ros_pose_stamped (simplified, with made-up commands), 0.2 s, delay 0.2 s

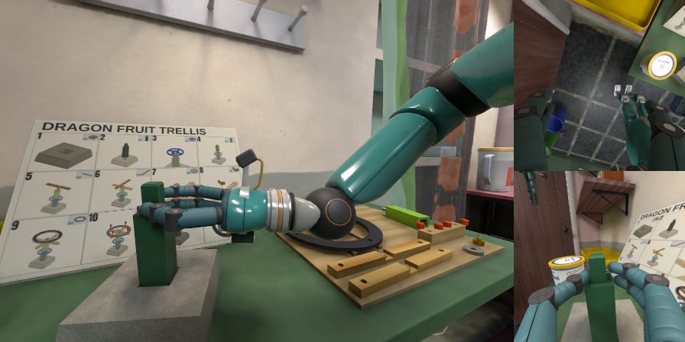R 457 -119 155, 61 79 6, 79 -61 0, 26, tips 0 -19 143, 12 20 145, -12 28 147. L 443 417 428, 0 0 -100, 0 -100 0, 126, tips 0 75 145, 12 -74 147, -12 -74 147. Base. Head -40 6. Camera 178 -59 228, 76 -64 -10, -64 -76 0
right_pose: {position: {x: 0.4566, y: -0.1190, z: 0.1547}, orientation: {x: -0.614, y: -0.303, z: -0.654, w: 0.322}}
right_gripper: {position: 0.0261}
right_thumb: {thumb_x: 0.0000, thumb_y: -0.0191, thumb_z: 0.1434}
right_index: {index_x: 0.0115, index_y: 0.0198, index_z: 0.1446}
right_middle: {middle_x: -0.0115, middle_y: 0.0284, middle_z: 0.1470}
left_pose: {position: {x: 0.4432, y: 0.4173, z: 0.4283}, orientation: {x: 1.000, y: 0.000, z: 0.000, w: 0.001}}
left_gripper: {position: 0.1261}
left_thumb: {thumb_x: 0.0000, thumb_y: 0.0751, thumb_z: 0.1454}
left_index: {index_x: 0.0115, index_y: -0.0741, index_z: 0.1465}
left_middle: {middle_x: -0.0115, middle_y: -0.0741, middle_z: 0.1465}
base: {forward: 0.0000, left: 0.0000, turn_left: 0.000}
head: {pan: -0.700, tilt: 0.105}

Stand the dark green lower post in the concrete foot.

right_pose: {position: {x: 0.4560, y: -0.1190, z: 0.1517}, orientation: {x: -0.616, y: -0.303, z: -0.652, w: 0.322}}
right_gripper: {position: 0.0567}
right_thumb: {thumb_x: 0.0000, thumb_y: -0.0384, thumb_z: 0.1455}
right_index: {index_x: 0.0115, index_y: 0.0344, index_z: 0.1465}
right_middle: {middle_x: -0.0115, middle_y: 0.0348, middle_z: 0.1470}
left_pose: {position: {x: 0.4435, y: 0.4173, z: 0.4277}, orientation: {x: 1.000, y: 0.000, z: 0.000, w: 0.001}}
base: {forward: 0.0000, left: -0.0001, turn_left: 0.000}
